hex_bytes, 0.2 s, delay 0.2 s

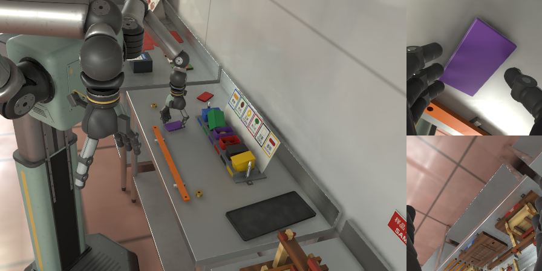R -141 552 647, 0 100 0, 50 0 87, 126, tips 0 -75 145, 23 74 147, 0 74 147, -23 74 147. L -18 1064 1578, 0 100 1, 88 0 -47, 65, tips 0 42 145, 23 -41 146, 0 -41 146, -23 -41 146. Base. Camera 1101, 6 58 81, 99 -11 0

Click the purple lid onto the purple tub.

8008008008008008000008008008008008008008008008008008008007FB8057DA8017FD4A250380085C8008007A78018007A78018007A7801800800800
